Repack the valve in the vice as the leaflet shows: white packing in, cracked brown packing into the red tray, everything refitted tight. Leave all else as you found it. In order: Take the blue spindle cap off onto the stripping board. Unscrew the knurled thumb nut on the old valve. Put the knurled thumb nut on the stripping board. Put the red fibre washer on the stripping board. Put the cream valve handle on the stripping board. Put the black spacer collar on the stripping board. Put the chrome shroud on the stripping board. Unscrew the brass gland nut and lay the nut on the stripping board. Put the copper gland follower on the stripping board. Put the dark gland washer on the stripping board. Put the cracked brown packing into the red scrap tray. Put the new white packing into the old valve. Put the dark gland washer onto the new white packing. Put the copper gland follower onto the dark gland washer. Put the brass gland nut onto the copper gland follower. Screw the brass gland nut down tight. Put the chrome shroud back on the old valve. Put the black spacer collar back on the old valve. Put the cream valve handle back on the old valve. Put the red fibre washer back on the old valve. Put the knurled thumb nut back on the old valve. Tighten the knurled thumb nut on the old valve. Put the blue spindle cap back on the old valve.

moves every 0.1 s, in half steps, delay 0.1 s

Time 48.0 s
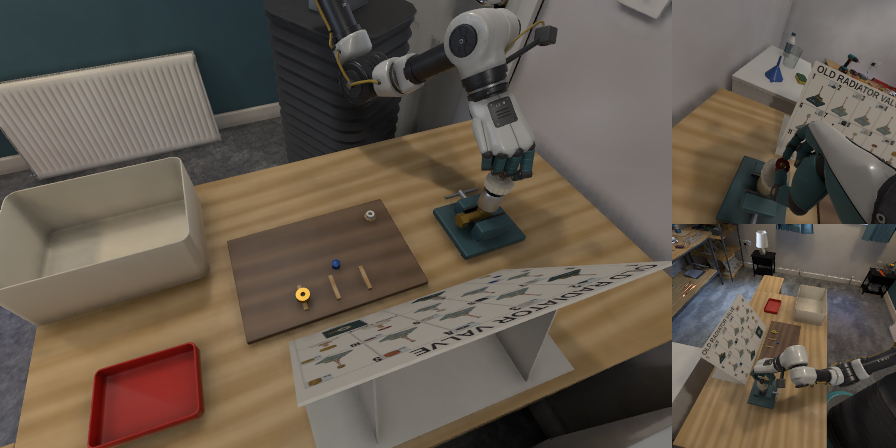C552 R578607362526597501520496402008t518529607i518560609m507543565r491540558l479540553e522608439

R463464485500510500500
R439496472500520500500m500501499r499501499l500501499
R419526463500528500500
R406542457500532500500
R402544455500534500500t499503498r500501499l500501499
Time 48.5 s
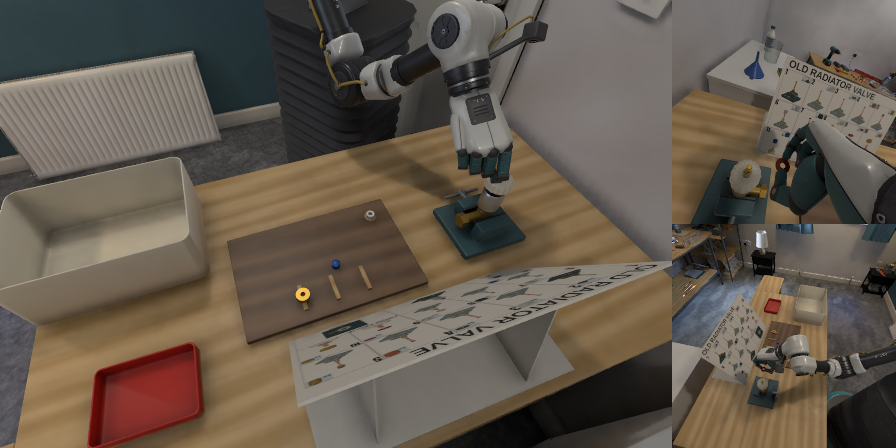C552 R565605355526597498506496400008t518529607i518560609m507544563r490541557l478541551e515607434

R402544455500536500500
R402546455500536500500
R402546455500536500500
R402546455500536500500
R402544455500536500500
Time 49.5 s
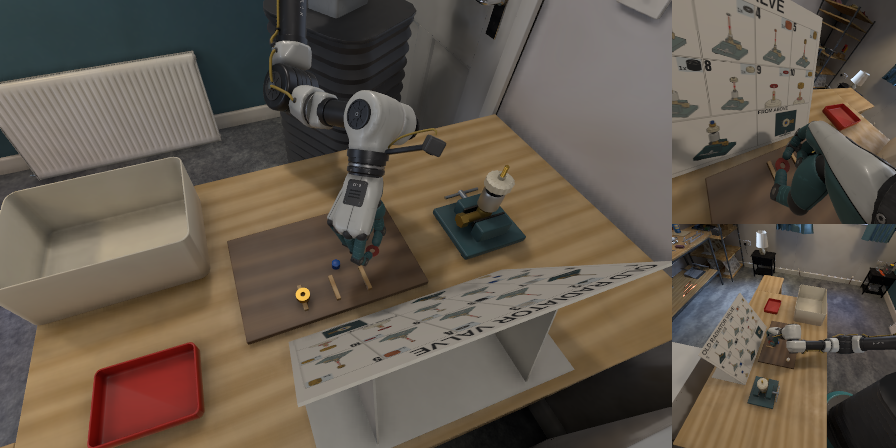C552 R517629332521596484448497415008t518529607i518560609m507544563r490542556l478542551e480608428

R429546469500526502500
R451546480500518500500
R476540491
R490530498
R500514502498500502500
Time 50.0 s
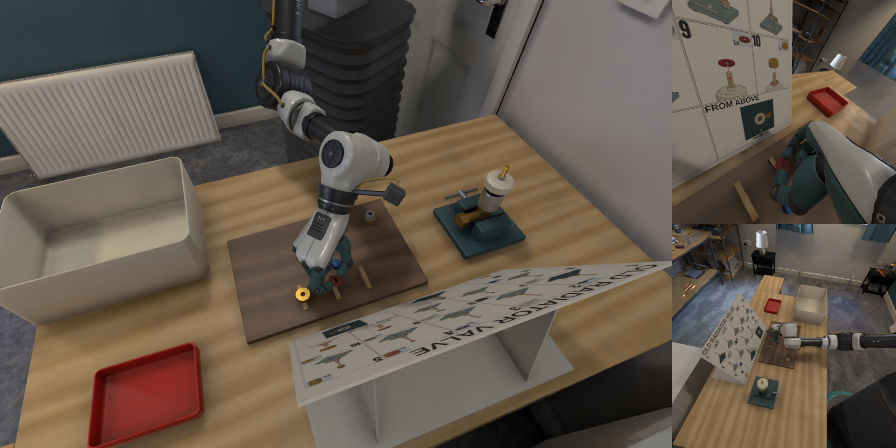C552 R503641325518597481435497424008t518529607i518560609m507544563r490542556l478542551e476606427

hold
hold
Rt498502498m500501500r500501500
hold
R500500504
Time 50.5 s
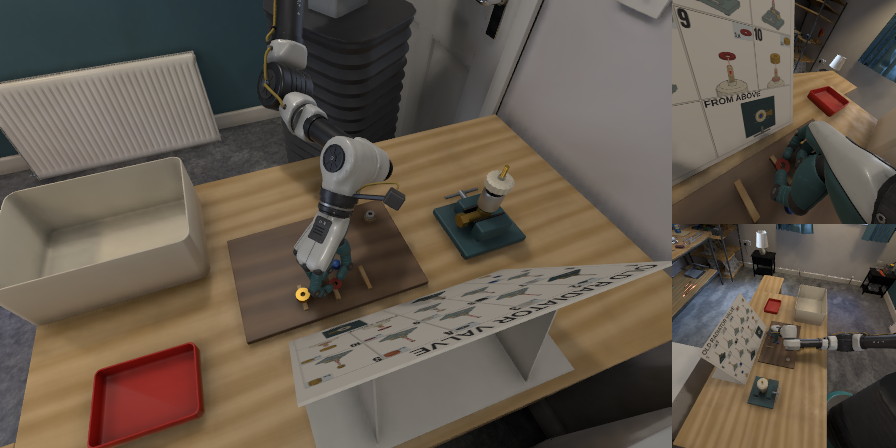C552 R503643325517597480435496424008t517529607i518560609m507545563r490542556l478542551e477607427

R498506504
R498512504
R498510502
R498506502
R498502502
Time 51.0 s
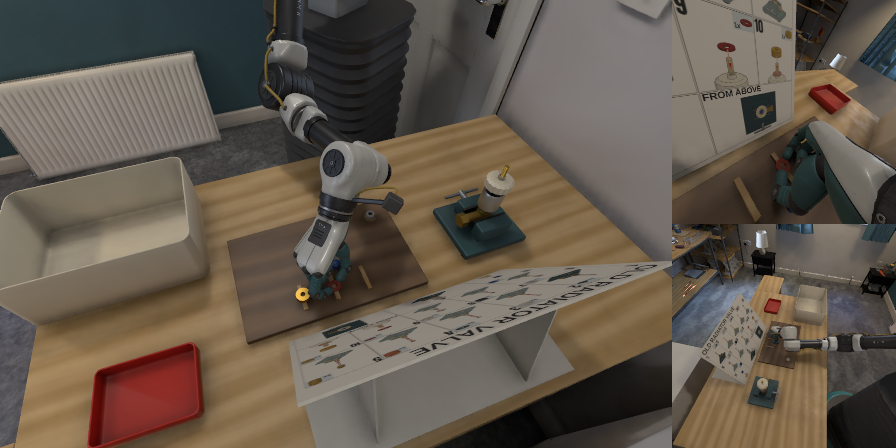C552 R503645325517597481435496424009t517529607i518560609m507545563r490543556l478542551e477608428

hold
hold
R500500504500502500500t499501499i501496498
R500500504500504500500t500500501i500499500
R500498504500504500500t500498500i500502500
R500496502500504500500t499495501i499504500
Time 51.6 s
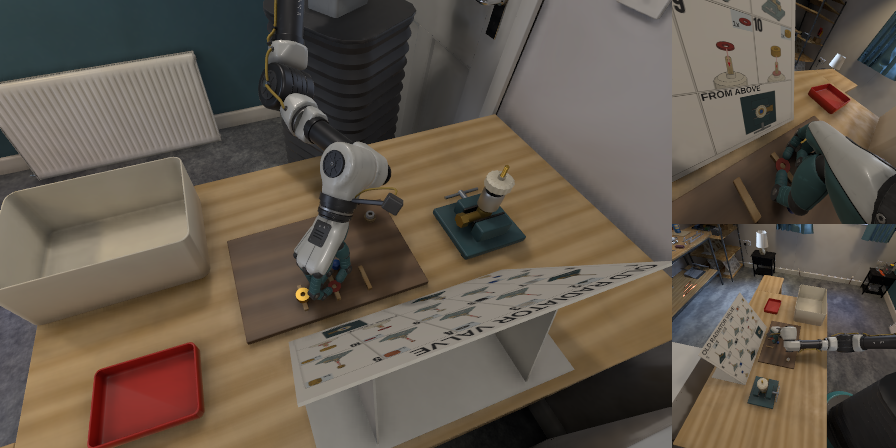C552 R503646325517596480434496425009t517529607i518560609m507545563r490543556l478542551e478608428

R500486502t499491500i498512500m500499503r500499502l500499501
R500470502t500495499i499510499m500498507r500497503l501497503
R500458502t500500499i499506499m500498507r500498506l500499504
R498458504i500501499m500500506r500499504l500499503
R500470504i500499500m500500504l500499505
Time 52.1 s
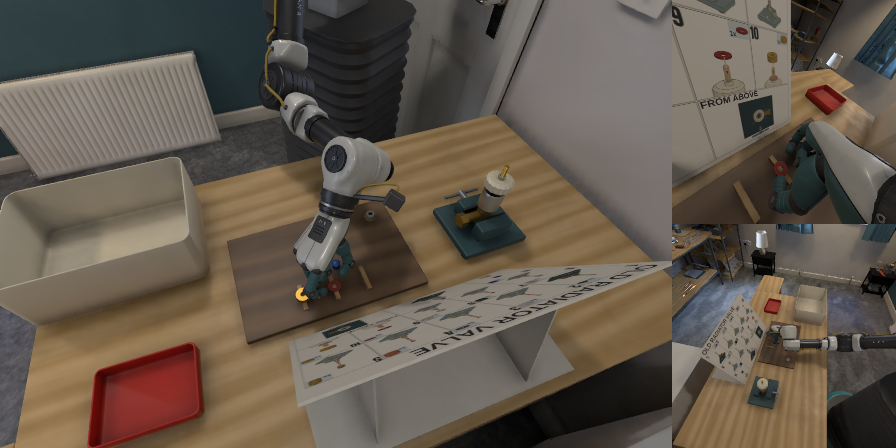C552 R503642325517597480433496426020t516522606i517571608m507543569r490540560l478540553e477607427

Rm500500503r500500502
Rl501500504
Rr500500502
Rr500500502
Rt501499501i500501502m500500501
Rt501494508i498508510
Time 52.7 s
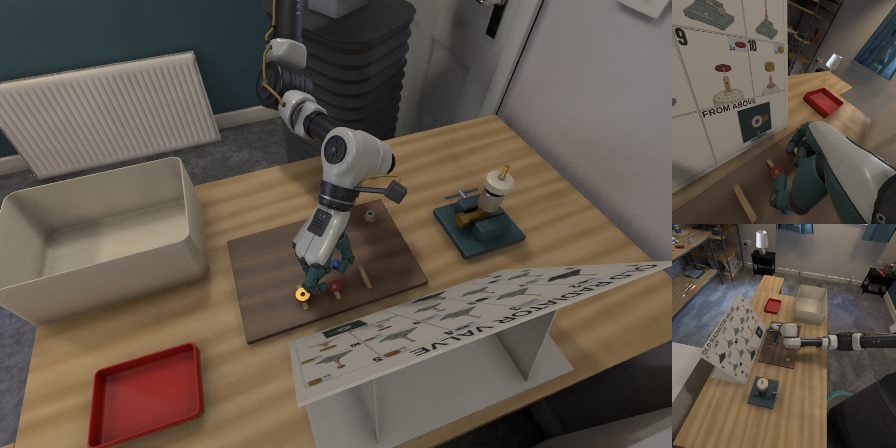C552 R503639325517597480433496426018t516524606i517571608m507543574r490540565l479539560e477606426

Rt501482516i498521516
Rt500472515i499527512r500500501
Rt501473508i501521505
Rt498482501i501513500
hold
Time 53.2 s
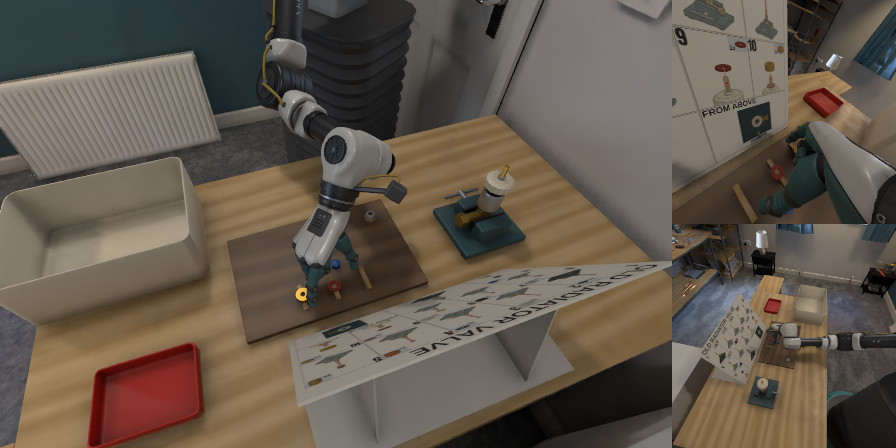C552 R503639325517597480433496426065t518492624i515602624m507543574r490540566l479539560e477606426

hold
hold
R500480502t499511501i499489501
R502464504t500515501
R514444509500494500500t500507501i500493501
R531440519500488500500t500505500i501495500
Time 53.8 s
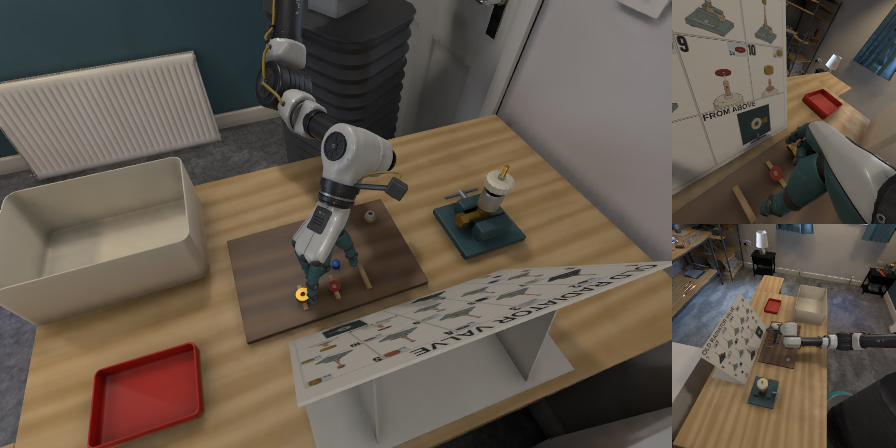C552 R503636325517596480433496426057t515498624i515596625m507543574r490540566l479539560e476606426

R557438532500478500500t500504501i501494501m500500499
R578446543500468500500t500503500i500497500m499500500
R592450549500462500500t500503500i500497500
R594452551500462500500t500500499i500501499
R594452551502462498500t500502500i500496500m500500499
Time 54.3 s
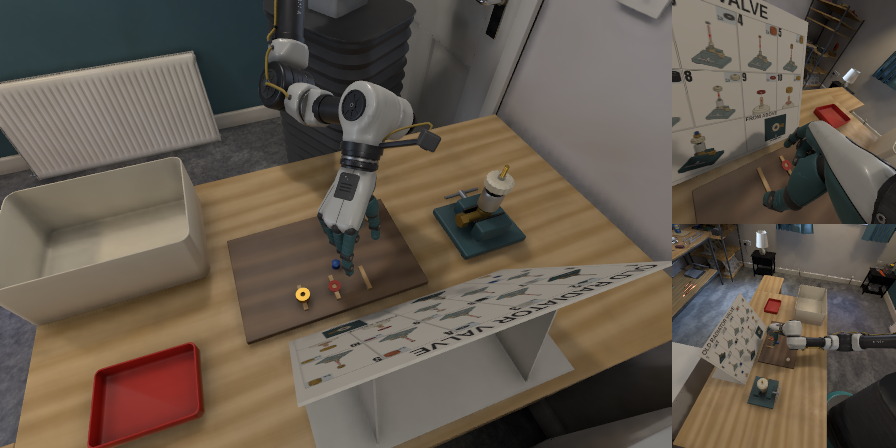C552 R518623333520597483449496414048t515504625i515590626m506543574r490540566l479539560e479607426

R594452551502462500500t500499500i500502500m501500500
R596448551500460500500
R596450551500462500500
R594450551500462498500
R594450551500462498500
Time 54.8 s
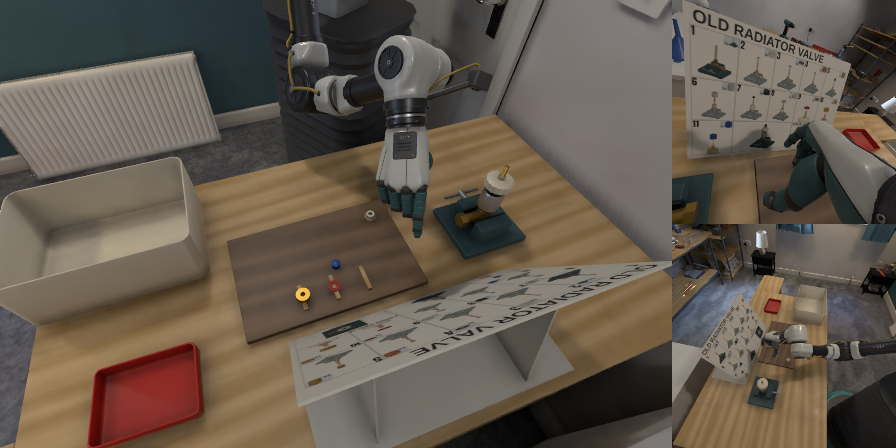C552 R541612345524597491479496402048t516503625i515591625m507543574r490540566l479539560e493609429

R592450549500462500500
R594452551500460500500
R594458549500462500500
R586472547500466500500
R557504532500478500500
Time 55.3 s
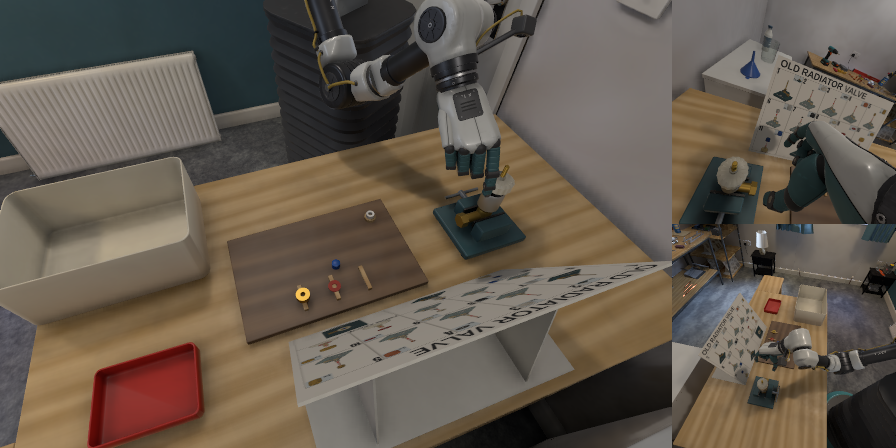C552 R564601357526597499511496401049t516503625i515591625m507543574r490540566l479539560e512606432

R527538517
R504548506
R500534502
R500516502
hold
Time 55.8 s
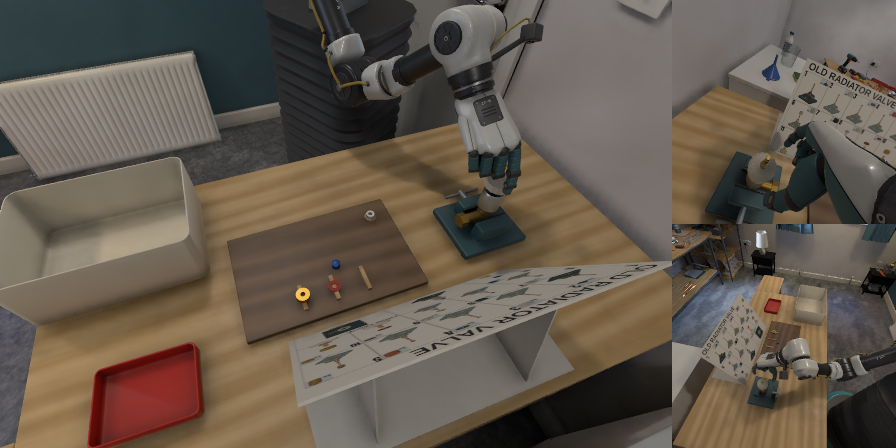C552 R572607361526597502521496402049t516503625i515591625m507543574r490540566l479539560e516609437

hold
hold
hold
R510500506t500504500i500495500
R520508507
R526518509i500495500
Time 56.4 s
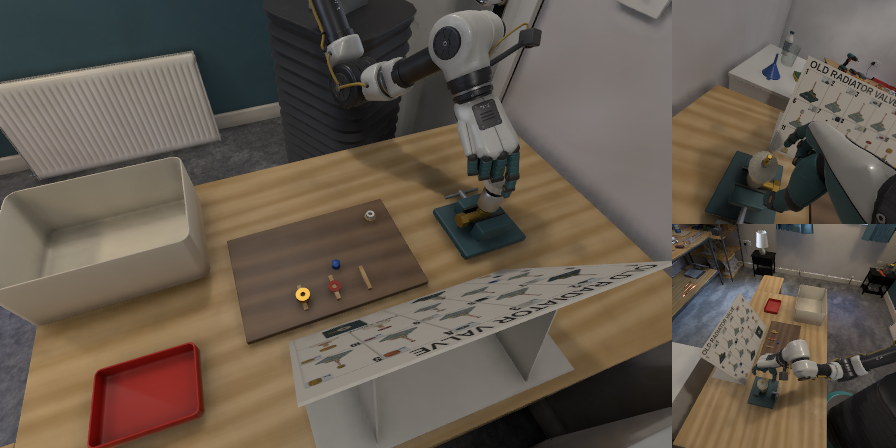C552 R572609361526597502521496402047t516504625i515590625m507543574r490540566l479539560e516609437

R522524507t500503500i500495500
R516522507t500503500i500495500
R508514506t500503500i500495500
Rt500503500i500495500
Rt499503500i499495500
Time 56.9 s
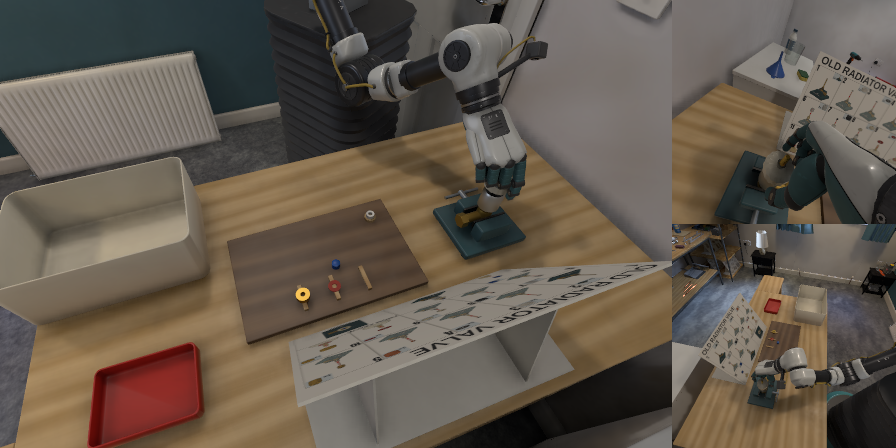C552 R577614362526597502521496402038t516509625i515581625m507543574r490540566l479539560e519610441

R500496502t500503500i500495500
Rt500504500i500495500
Rt500504500i500495500
Rt500504500i500495500
Rt500500499i500499500
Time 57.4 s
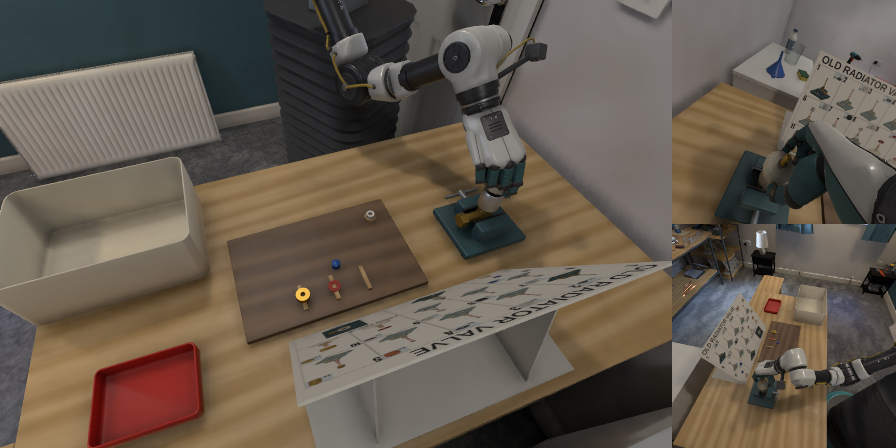C552 R577614362526597502521496402029t515514625i515574626m507543574r490540566l479539560e519610441

Rt500506499i501494499m500500499l500500499
Rt500511499i501489498m500500497r500500497l500500497
Rt501515498i502485497
Rm500500497r500500497l501500497
Rt501516498i501484497m500500497r500500497l501501498
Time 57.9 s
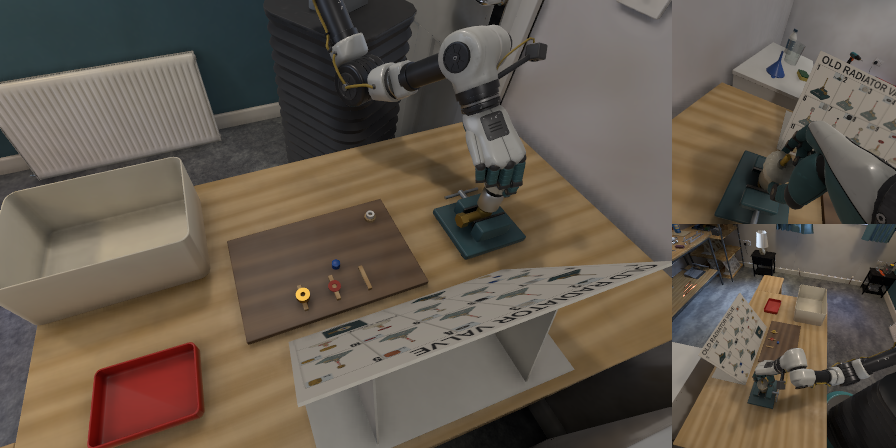C552 R577614362526597502521496402027t515516624i515573625m507543571r490540563l479539557e519610441

Rt501515498i501484497m500500497l501501498
Rm500500497r500500497l500500498
R500494502
R500488502m500500497r500500497l500500498
R500478502
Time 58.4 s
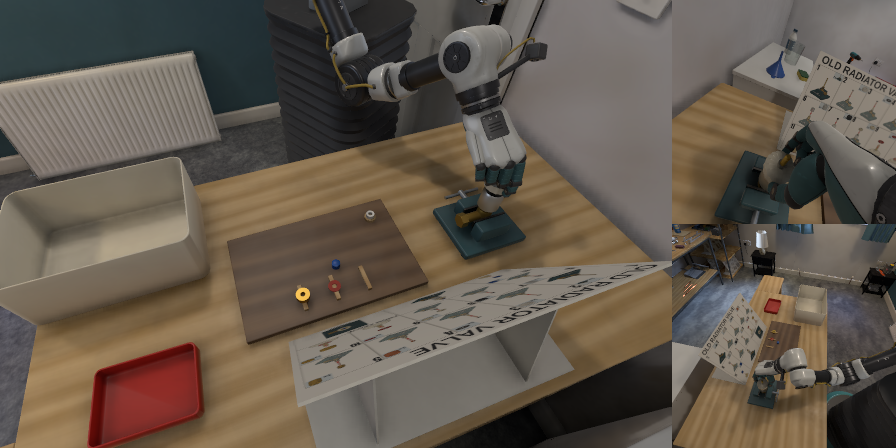C552 R577614362526597502521496402027t515516624i514572626m507543567r491540559l479540554e519610441

R500466504m500500497r499501498l500501498
R500452504
R500442504
R500436502m500501499r500502499l500501499
R496438502500502500500
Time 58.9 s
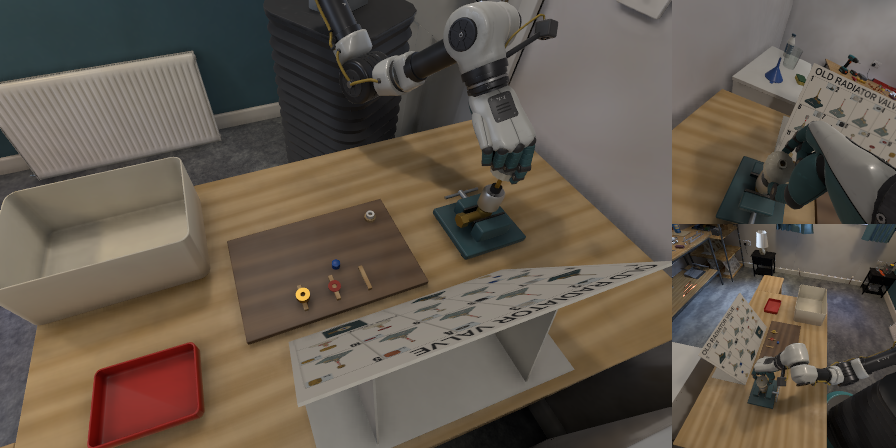C552 R578605362526597502521496402027t515516624i514572626m507543564r490541557l478541552e522607438

R480448501500506500500
R458464498500514500500
R430494495500524500500
R410522493500534500500
R400540492500540500500
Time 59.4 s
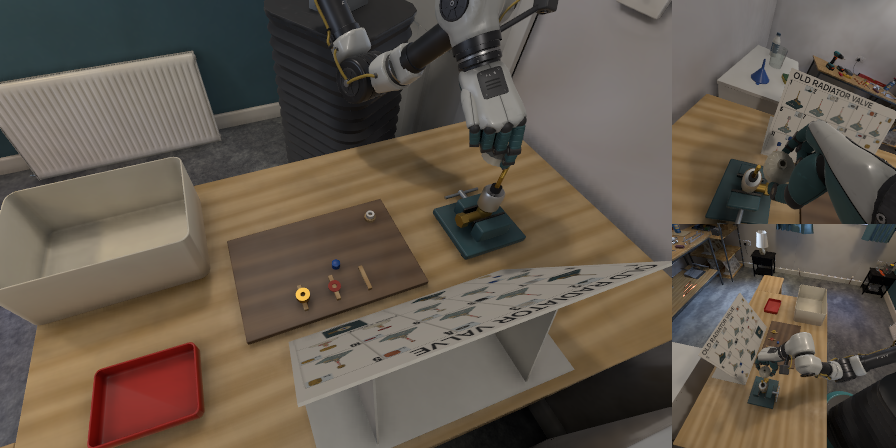C552 R568597361526597499509496400027t515516624i514572626m507544563r490542556l478542551e520605434

R400542492500542500500
R400542492500540500500
R402542492500540500500
R402542492500540502500
R402542492500542502500
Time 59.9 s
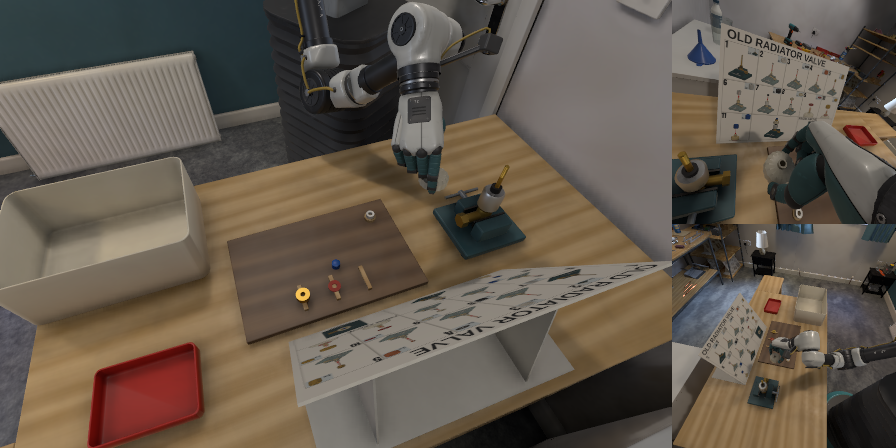C552 R543609358525596490475496403027t515516624i514572626m507544563r490542556l478542551e499613435

R402540494500542500500
R402540494500540500500
R400540492500540500500
R400542490500540502500
R402542490500542502500
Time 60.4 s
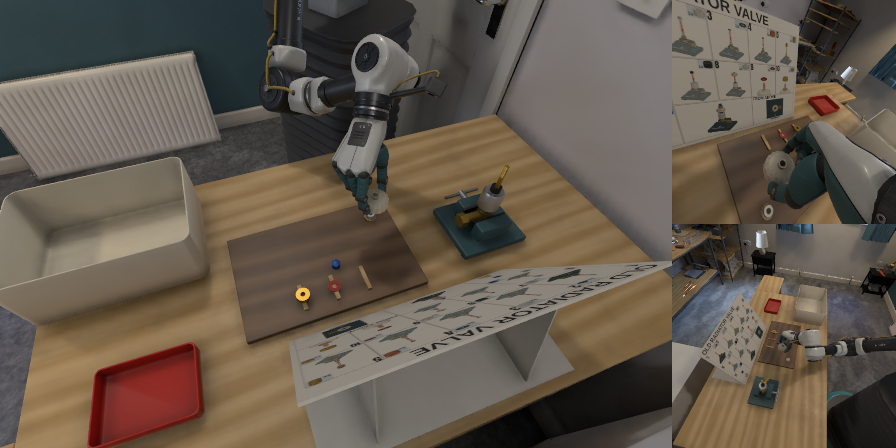C552 R518620355520596482443497418027t515516624i514572626m507544563r490542556l478542551e475613435

R404540491500542500500
R402540492500542500500
R406540491500538500500
R426544495500530500500
R448546496500520500500
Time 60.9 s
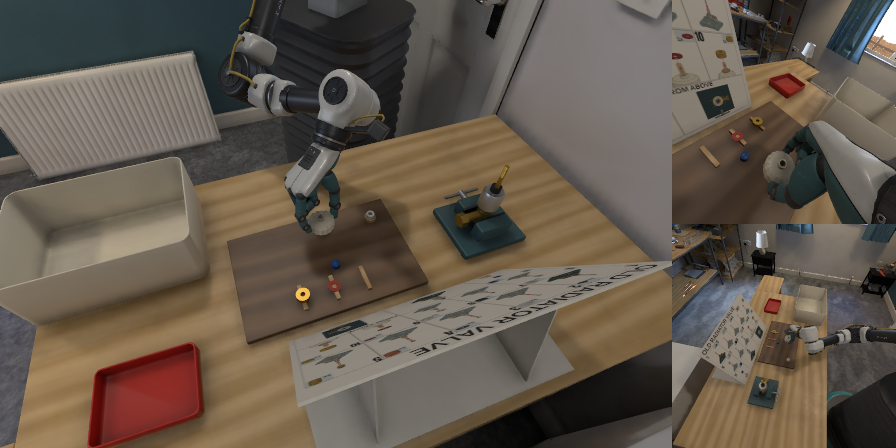C552 R494631352513596477419497441027t515516624i514572626m507544563r490542556l478542551e455606435

R474542499500510500500
R490530500500504502500
R500516504
R502504504
hold
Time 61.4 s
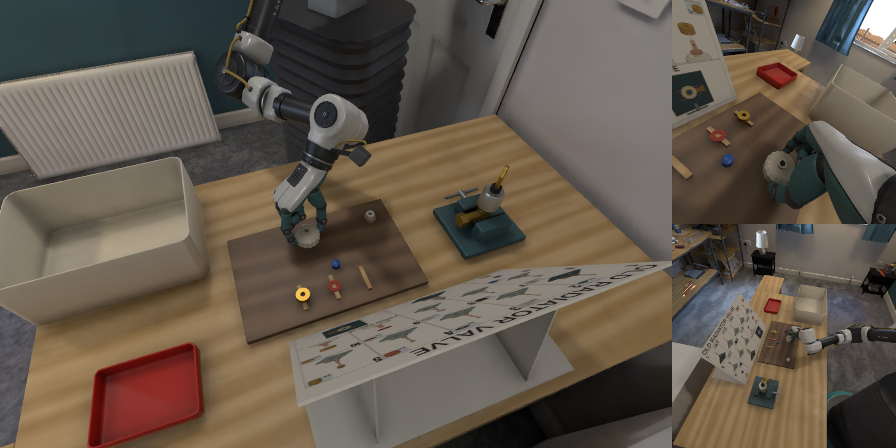C552 R489639352511597476415496447027t515516624i514572626m507544563r490542556l478542551e452606437

hold
hold
hold
R502496500
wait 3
R500504502
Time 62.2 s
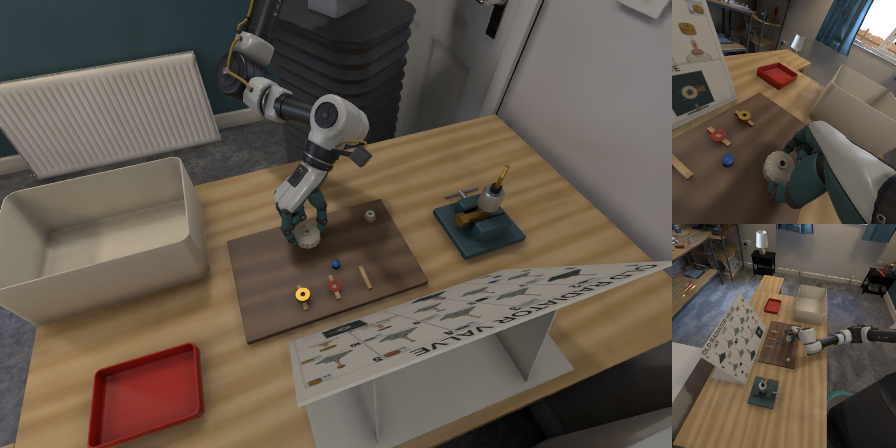C552 R490639351511597476415496447027t515516624i514572626m507544563r490542556l478542551e453607437

R498510502
R498514502
R498510502
R500506502
R500502502
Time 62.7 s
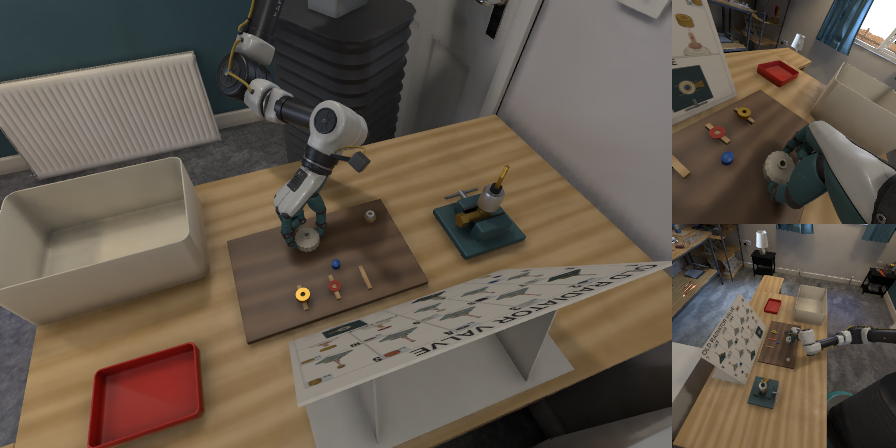C552 R489642351511597476415496447027t515516624i514572626m507544563r490542556l478542551e453608438

hold
hold
R502500502500502500500t500508499i501492498
R502498502500504500500t499500500i500499500
R502498502500504500500t500498500i500502500
R500498502500504500500t500495500i500504500
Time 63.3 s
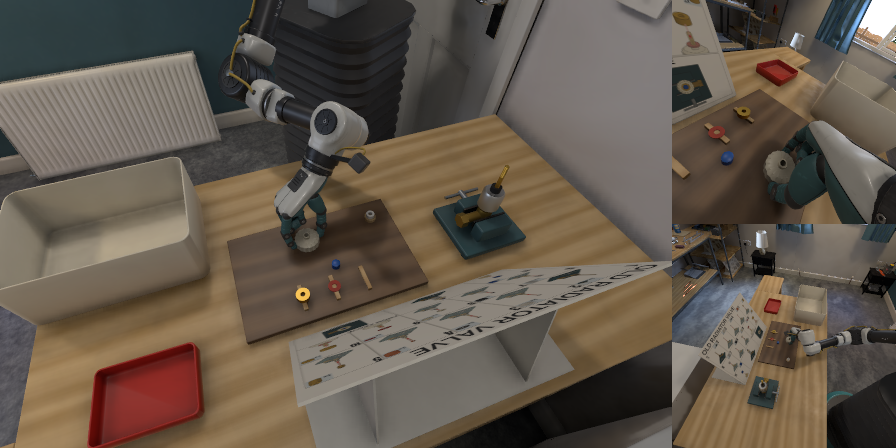C552 R489642351511596476415497448029t515515624i514574626m507544563r490542556l478542551e454608438

R500492502t500492500i500510500m500499503r500499502l500499501
R500486502t501491500i501509500m500500506r500497503l501497503
R502480500t501495500i501505500m500500506r500499506l500499504
R502478502t500502500i501500500m500500506r500499504l500499503
R502482502t500504500i500499500m500500505r500500503
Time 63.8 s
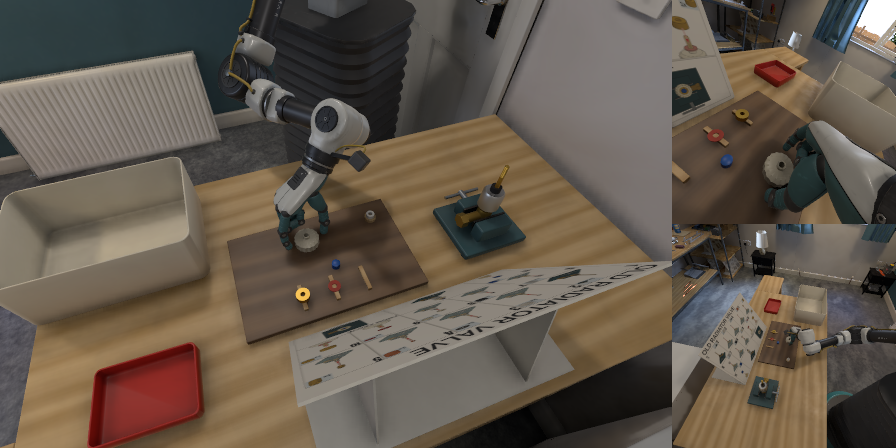C552 R489641351510596476414497449041t515507624i515584626m507544569r490540561l478540554e454608437

R500490502r500500502l500500503
R500496502m499500502r500500502
Rr500500502l500500503
Rm500500501r500500502
Ri500501500
Rt500495501i500506501
Rt500486501i500515500l501500500
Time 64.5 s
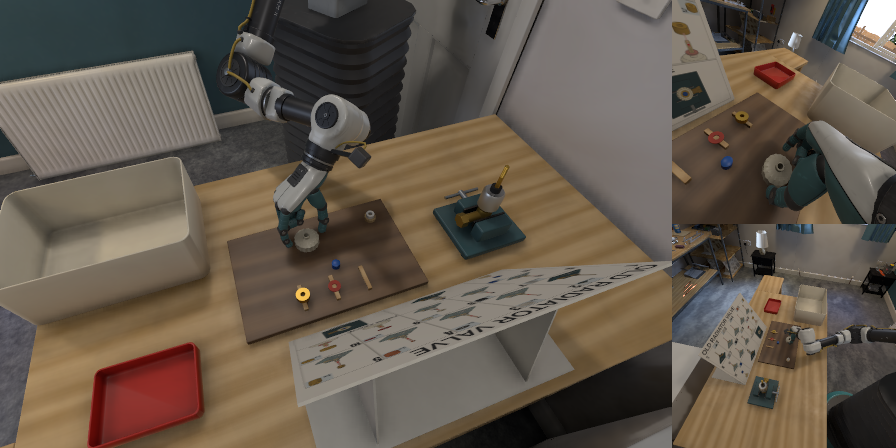C552 R489639351510597476414497449037t515511624i515583626m506544574r490540565l478539559e453607437

Rt500481499i500519498r500500501
Rt500483498i500515497l501500501
hold
hold
hold
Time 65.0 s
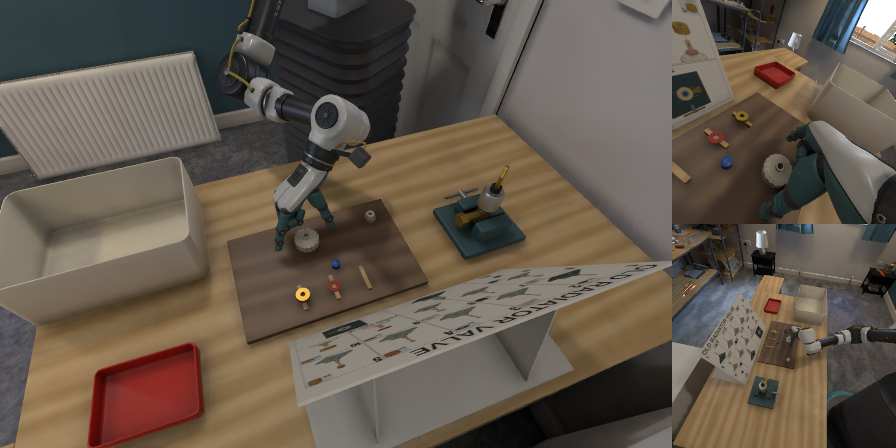C552 R489639351510597476414497449070t515489623i515605624m506544574r490540566l479539560e454607437

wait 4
R500494502t500502501i500498501
R500482502t500515501i500483499
R502464502t500516500
R508444502500498500500t500512500i500487494
R522432505500494500500i501487484
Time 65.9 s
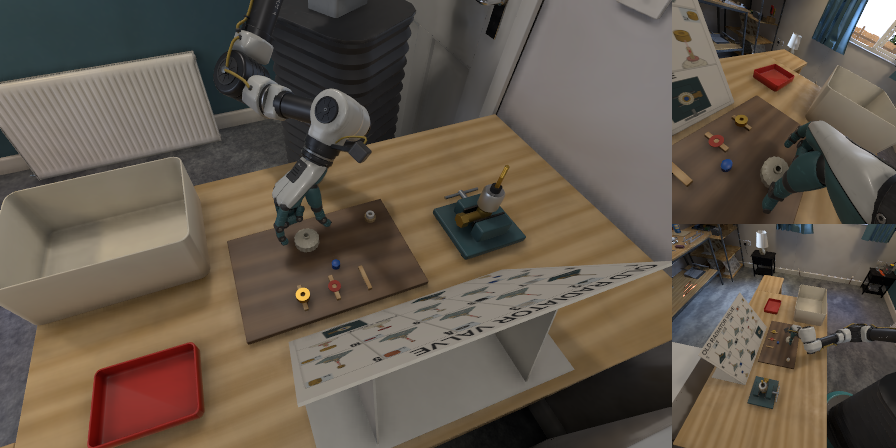C552 R489635351510596476414497449050t515501624i515588623m506544574r490540566l479539560e453606436

R548438508500482500500i501489485
R576454511500468498500t500499497i501491490
R593466513498462496500t501505493i501491498
R597466513498460496500t501511485i501495500
R595468513498460498500t501511484i501495500
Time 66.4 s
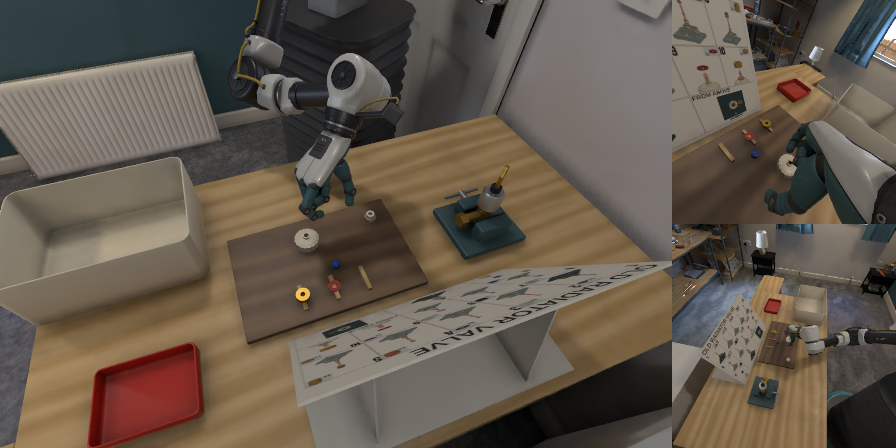C552 R505623353517596478427497432034t516508620i517571608m506544574r490540566l479539560e460607433

R595468513498460498500t500509489
R597468513498460496500t500509496i500498500
R597468513498460496500t500505499i500498500
R597468513498460496500t500500499i500497499m500500499r500500499l500500499
R595468513498462496500t500499500i499500500m499500500r499500500l500499500
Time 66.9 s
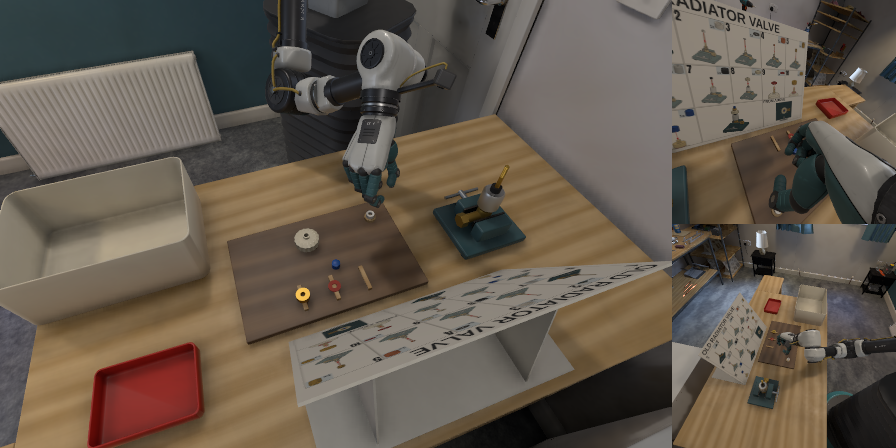C552 R529616356525596484453498412018t516522607i517567608m506544574r490540566l479539560e479614435

R595468513500460496500t501504500i500501500r499500500
R595468513500460498500m500500501r500500501
R595466513498460496500t500501500i500499500r501500500
R597466513498462496500t500502499i500496499m500500499r500500498l500501499
R595468515498462496500t500501500i500501500m500500499r500500499l500501500
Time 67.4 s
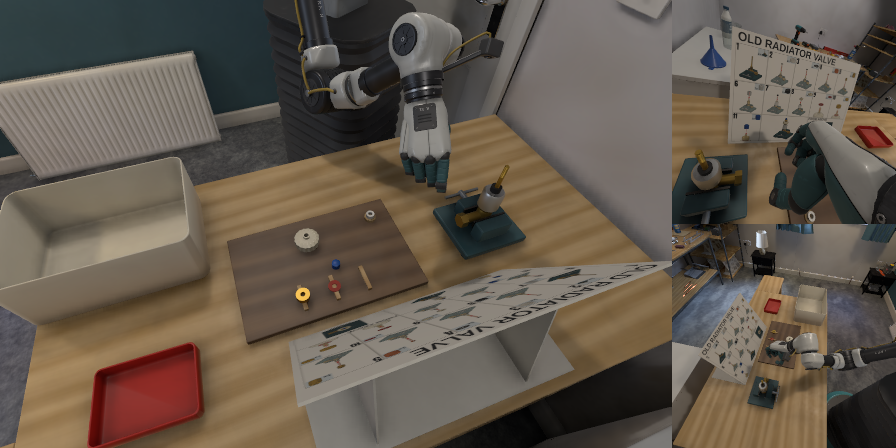C552 R552609359531595493485498401016t517524607i517567608m506544574r490540566l479539560e499614436

R595468515498460496500i500501500m500500501
R595470515498460496500m500500501r500500501
R591478513498462496500
R566516510500474498500
R538554507
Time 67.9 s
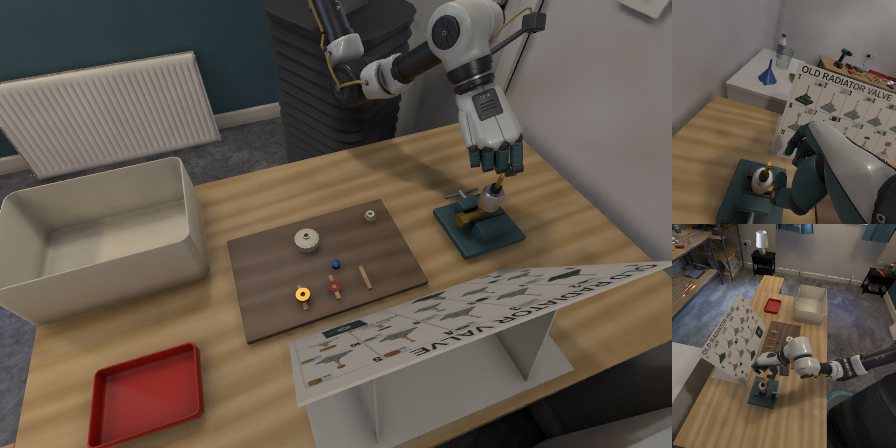C552 R575604361534594503518497402014t517526607i517567607m506543574r490540566l478540560e516608436

R514574505500496498500
R504568504
R500550502
R500534502
R500516504
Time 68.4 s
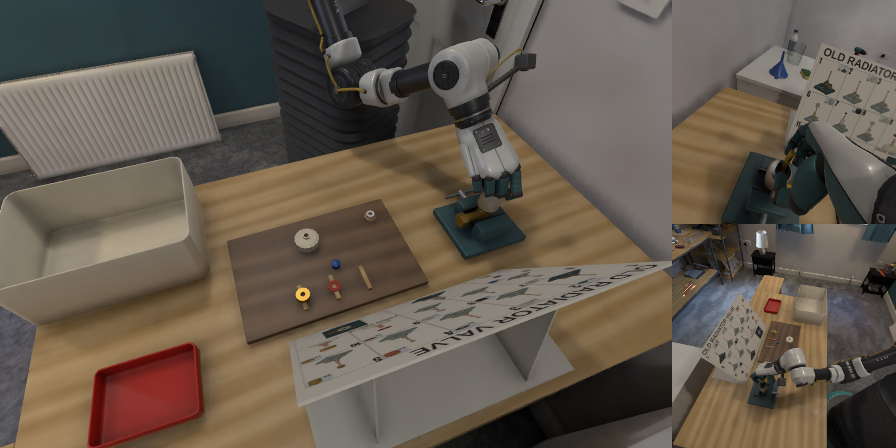C552 R578619362534594504521497402014t517526607i517567607m506543574r490540566l478540560e515612441

hold
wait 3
R498496502
hold
hold
hold
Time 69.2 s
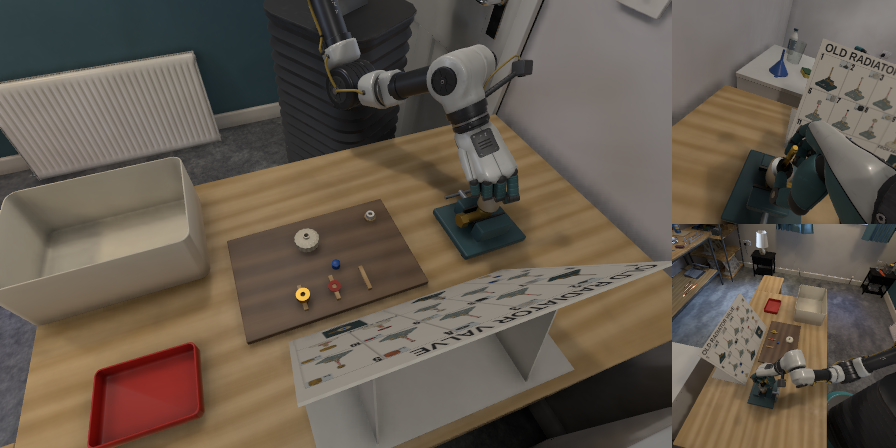C552 R578621362535594504521497402014t517526607i517567607m506543574r490540566l478540560e514613442

R500500504t500505500i500495501
R500502504
Ri501495500
R500498502i501494500
Rt500497500i501494500
Rt500498499i500499499
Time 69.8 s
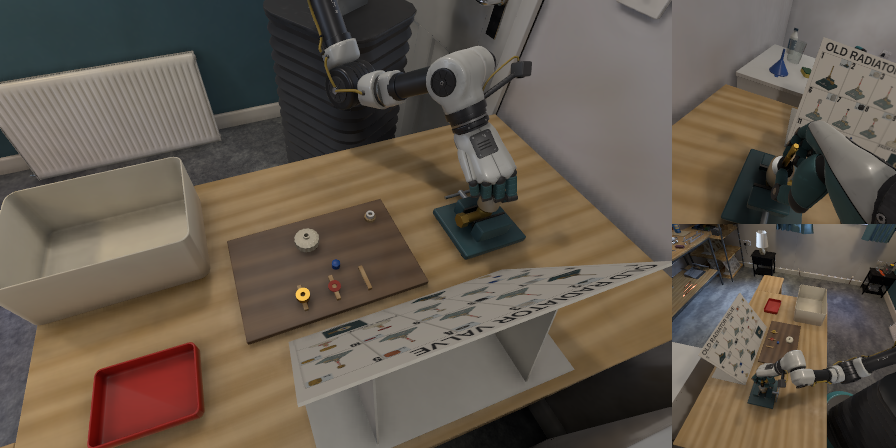C552 R578621362535594504521496402007t517530607i518561609m506543574r490540566l478540560e514614442

Rt501503498i500498497m500500499r500500499l501500499
Rt501507498i501496497m500500497r500500497l501500497
Rt501508497i501494497
Rm500500497r500500497l500500497
Rt501507497i501492497m500500497r500500497l500500498
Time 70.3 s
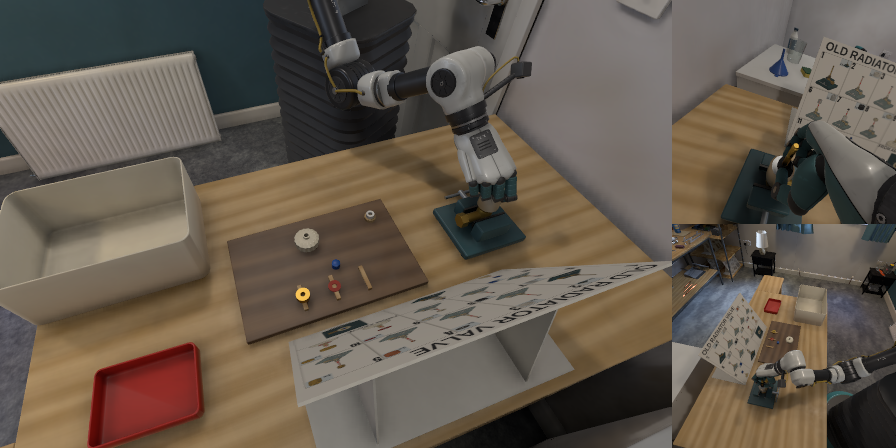C552 R578622362535594504521497402006t518531606i518560607m506543572r490540563l479540557e513614442

Rm500500497l501500498
R500494500m500500497r500500497l501501498
R500488500m500500497l500501498
R500474500m500500497r500501497l500500498
R500458502t500507496m500500497l500500498
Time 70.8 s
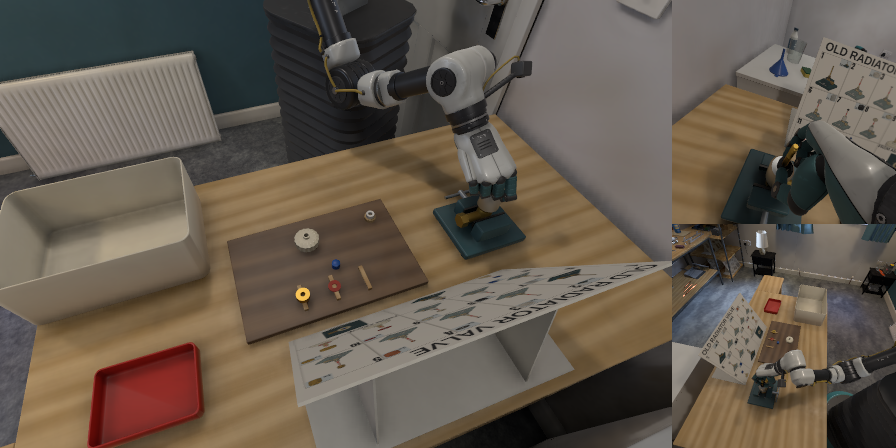C552 R578621362535594504521497402005t518531607i518560608m506544567r490540559l479541554e514613442

R500440502
R500430502m500501498r500501499l500501498
R500424500
R498428498500502502500
R484446491500506500500m500501499r499501499l500501500
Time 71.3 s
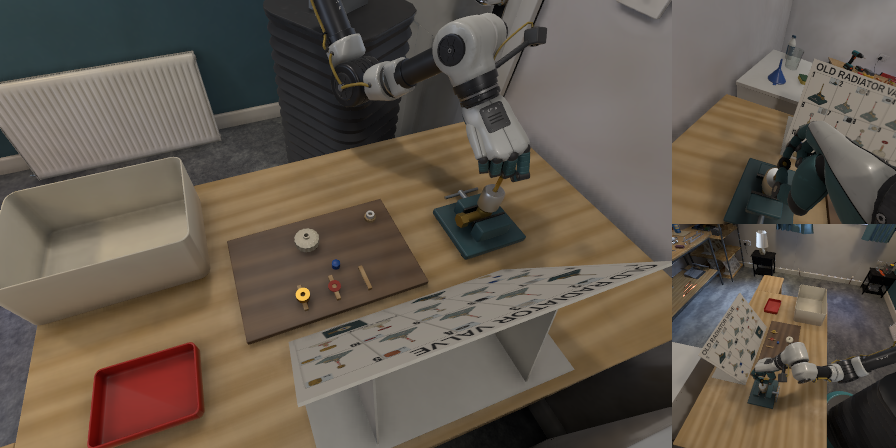C552 R578607362535594504521497402006t517531607i518560608m506544563r490541557l478541551e517609438

R465474479500514500500
R447514466500524500500
R436544458500532500500
R430562454500534500500
R428566455498536500500
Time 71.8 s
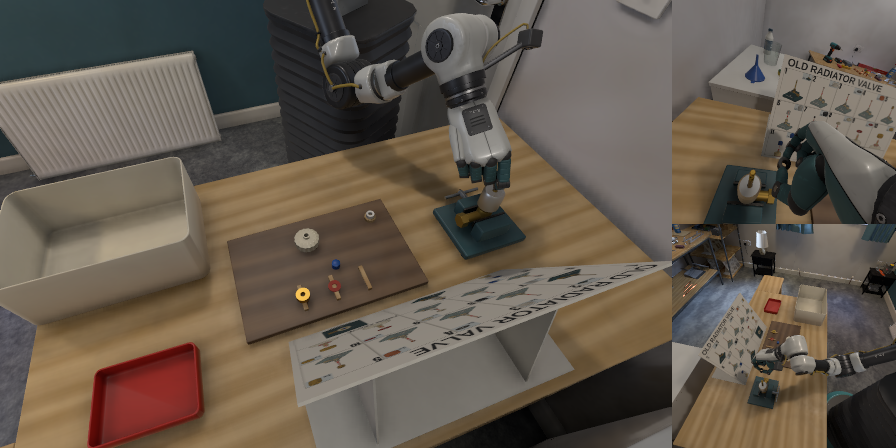C552 R568608354535594498503497400006t517532607i518560608m506545563r490542556l478542551e512608434

R428566455498536502500
R430568454500538502500
R430564454500536500500
R430564454498536500500
R432564456498536500500
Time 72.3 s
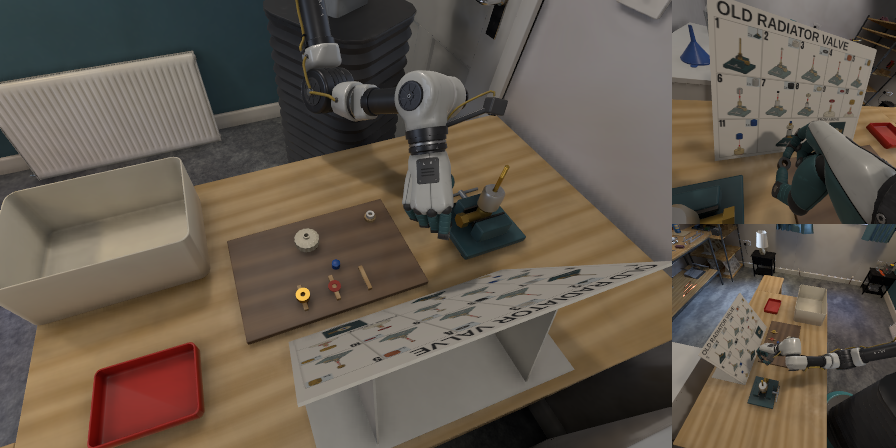C552 R550625342532594488473497404006t517532607i518560608m506545563r490542556l478542551e500612434

R439562460500534500500
R453558472500524500500
R471552483498514502500
R486542493498506502500
R496528498
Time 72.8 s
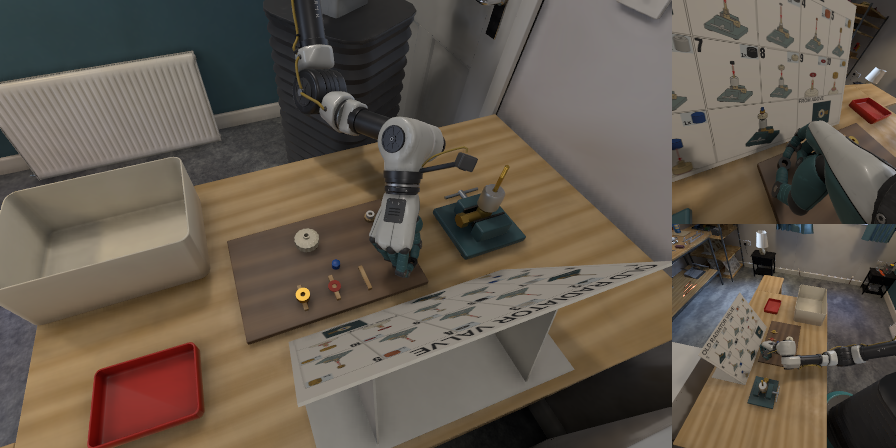C552 R538641333529594481454496411006t517532607i518560608m506545563r490542556l478542551e495612433

R500512502
hold
hold
hold
R498504504
R498510504
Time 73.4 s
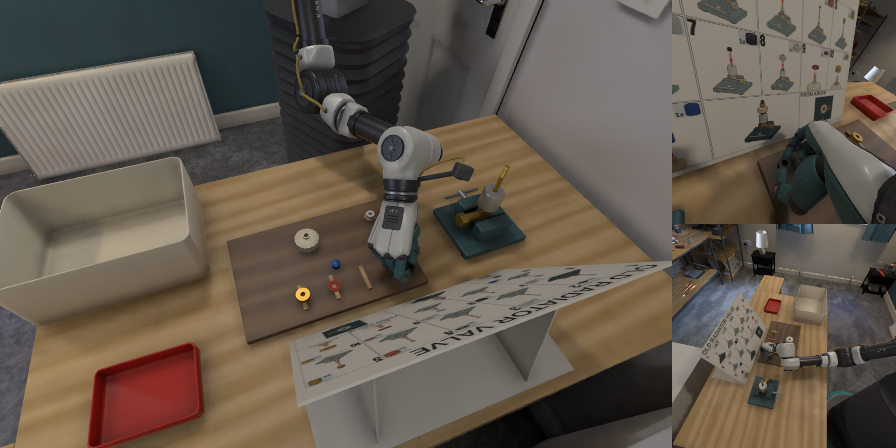C552 R538644333528594481453496412006t517532607i518560608m506545563r490542556l478542551e496613434

R498514504
R500508502
R500506504500502500500
R500502504i502491495r500501499
hold
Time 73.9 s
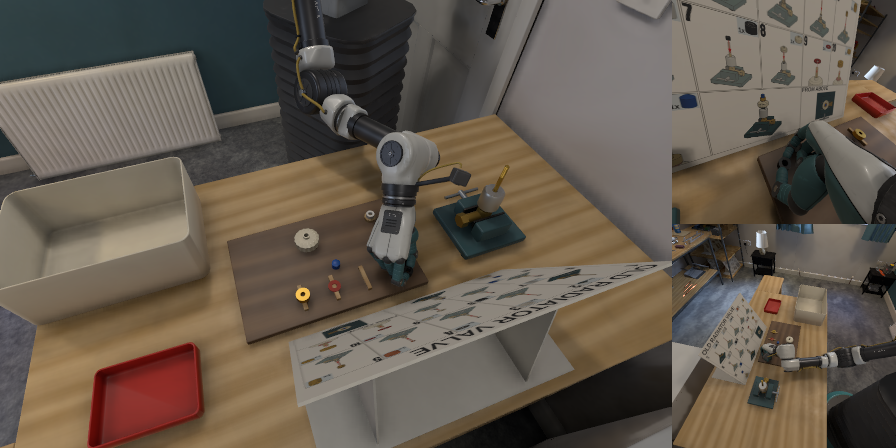C552 R538647333528594481453496412006t517532607i518560608m506545563r490542556l478542551e496613435

hold
Rt500503499i501495498
R500498502500502500500t499500500i499500500r500499500
R500498502500504500500t500498500i499502500
R500496502t500495500i499504500
R500484502t500492501i499508499m500499503r500499502l500499501
